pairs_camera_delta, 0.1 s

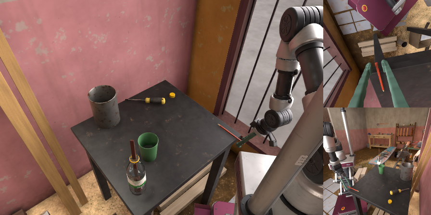R 384 165 1096, -23 49 84, -76 45 -47, 29. Camera 881, 1 -72 -70

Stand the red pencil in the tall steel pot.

position x=+0 y=+0 z=+0 grip=-29
